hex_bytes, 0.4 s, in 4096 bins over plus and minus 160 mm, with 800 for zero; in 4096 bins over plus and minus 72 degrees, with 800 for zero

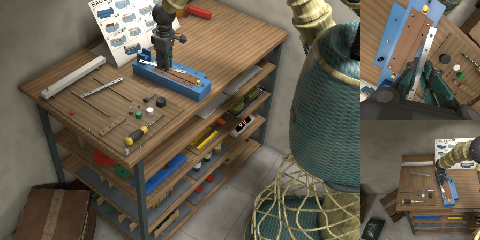R -56 1140 1475, -1 100 0, -37 0 -93, 13. Base. Camera 1276, 0 70 71, 100 0 0

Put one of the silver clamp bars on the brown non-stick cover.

9566E19C17F580991AEEE800800800
